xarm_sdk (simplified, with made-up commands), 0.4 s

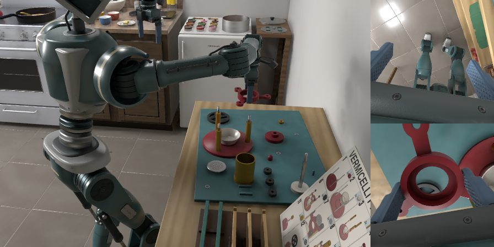R 566 -270 1002, 0 -1 -100, -72 -69 0, 84. L 410 153 1175, -1 0 -100, 0 -100 0, 110. Base. Camera -459 -1047 1608, 57 65 -50, 74 -67 -1
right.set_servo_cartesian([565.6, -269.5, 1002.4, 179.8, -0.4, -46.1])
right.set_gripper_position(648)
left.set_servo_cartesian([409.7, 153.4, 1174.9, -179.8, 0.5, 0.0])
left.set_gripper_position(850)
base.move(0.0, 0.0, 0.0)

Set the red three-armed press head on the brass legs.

right.set_servo_cartesian([477.1, -287.3, 1047.4, 179.7, -0.2, -46.1])
right.set_gripper_position(570)
left.set_servo_cartesian([408.9, 153.2, 1175.1, -179.8, 0.4, 0.0])
base.move(-0.1, 0.1, 0.0)
